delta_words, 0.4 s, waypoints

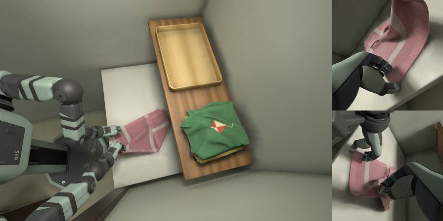R -149 843 68, 28 96 1, 20 -6 98, 0, tips 12 30 105, 15 42 105, 2 39 106, -11 38 103. L -202 941 161, 6 100 3, -94 7 -33, 33, tips 13 -16 105, 18 -62 105, 3 -62 105, -11 -63 102. Base. Camera 965, 9 94 32, 99 -10 0

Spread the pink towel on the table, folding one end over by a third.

R right 0t503523490i501487494m502493496r500500500 L right 1 down 2 tipaway 0t500500500i500500500m500500500r500500500 B500500500
